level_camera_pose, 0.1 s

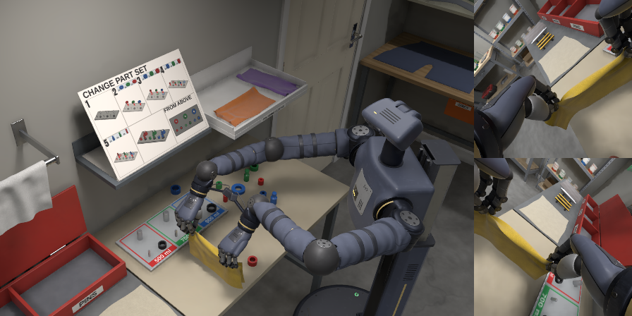R -103 1274 1205, 1 100 1, -58 1 -81, 0, tips 16 38 125, 21 50 126, 4 47 125, -12 47 122, -27 49 110. L 27 1277 1085, 1 100 1, 75 -1 66, 0, tips 15 -45 122, 22 -56 126, 5 -53 124, -13 -48 122, -27 -50 109. Base. Camera 1431, 3 62 79, 100 -4 0
R474818551501600501442501419000t500500500i500500500m500500500r500500500l500500500 L507819521501600501575499566000t500500500i500500500m500500500r500500500l500500500 B500500500

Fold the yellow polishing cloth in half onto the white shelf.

R474815551501600501442501419000t505540477i497476488m501488493 L507816521t505468481i497523490m500510495r500499500l500499500
